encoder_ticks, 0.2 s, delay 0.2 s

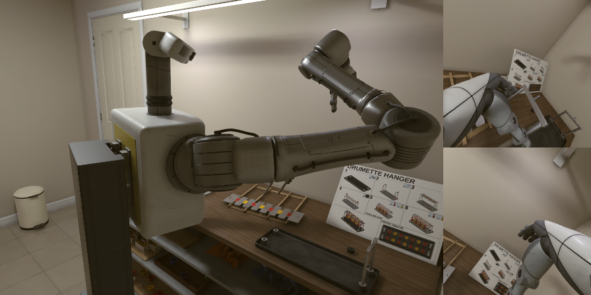R joints 86 51 -42 115 61 -90 58, 665 -82 584, 27 9 -96, 91 29 29, 104, tips 8 -18 129, 25 120 131, 6 121 131, -11 121 127. L joints 20 33 -14 117 60 -60 64, 633 132 234, -5 -89 -45, -99 -1 13, 95, tips 9 6 134, 24 -106 137, 7 -104 136, -11 -105 132. Torso joints 874. Base. Camera -197 -713 691, 51 82 -27, 85 -52 2
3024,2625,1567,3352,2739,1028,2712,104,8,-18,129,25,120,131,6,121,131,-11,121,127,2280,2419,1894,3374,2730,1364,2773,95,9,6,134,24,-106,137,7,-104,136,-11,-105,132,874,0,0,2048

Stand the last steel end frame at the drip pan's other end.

3023,2625,1566,3351,2738,1029,2711,104,8,-19,128,24,121,130,6,121,131,-11,121,127,2033,2238,1882,3448,2673,1628,2645,80,5,-22,137,24,-95,139,6,-93,135,-11,-99,132,874,0,0,2048
